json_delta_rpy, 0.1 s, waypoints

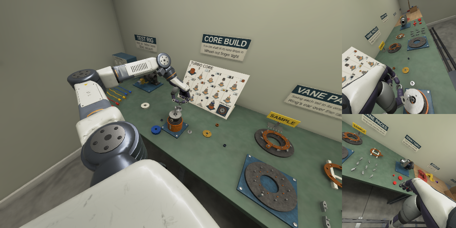R 342 -523 1176, 0 0 -100, 100 0 0, 96, tips 15 -12 123, 21 106 124, 4 106 125, -13 107 122, -28 104 102. L 403 448 1046, -16 -18 -97, -74 67 -1, 7, tips 18 -31 107, 18 -60 108, 6 -45 63, -10 -43 56, -22 -42 51. Base. Head 57 43. Camera 94 69 1426, 40 61 -69, 84 -54 0

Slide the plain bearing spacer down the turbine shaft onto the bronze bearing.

{"right": {"position": {"x": 0.5, "y": 0.0, "z": -0.1}}, "left": {"position": {"x": -25.9, "y": 6.6, "z": 2.0}, "rotation": {"roll": -0.1, "pitch": 0.2, "yaw": 1.1}, "grip": 0.00, "thumb": {"thumb_x": -0.4, "thumb_y": -4.1, "thumb_z": -2.8}, "index": {"index_x": 1.1, "index_y": 5.8, "index_z": -3.4}, "middle": {"middle_x": 0.0, "middle_y": 0.0, "middle_z": -0.1}, "ring": {"ring_x": 0.0, "ring_y": -0.6, "ring_z": -0.4}, "little": {"little_x": 0.7, "little_y": 0.6, "little_z": -0.1}}, "base": {"forward": 0.0, "left": -0.1, "turn_left": 0.0}, "head": {"pan": -0.9, "tilt": 0.0}}
